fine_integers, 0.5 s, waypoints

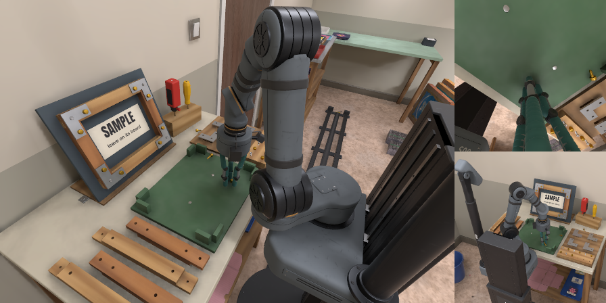R 342 -39 14, 0 0 -100, 100 0 0, 19. Base. Camera 124 487 582, 32 -72 -62, -89 -46 7
34210,-3866,1352,22186,22236,-12,1855,0,0,0

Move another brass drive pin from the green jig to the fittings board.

34235,-4098,3449,22286,22103,-28,1402,5,1,1
